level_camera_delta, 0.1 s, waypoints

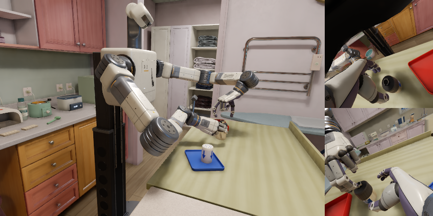R 294 322 928, 57 50 66, 76 0 -65, 75, tips 15 2 125, 23 92 126, 6 92 125, -10 40 66, -21 39 60. L 340 262 980, -1 100 0, 100 1 0, 72, tips 15 -3 124, 23 -91 125, 6 -90 125, -10 -40 66, -21 -39 60. Base. Camera 1281, 1 23 97, 100 -3 0

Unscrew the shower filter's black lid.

R500500500500502501501t500500500i500500500m500500500r500500499l500500500 L501500501501499500499t500500500m500500500r500500500l500500500 B500500500
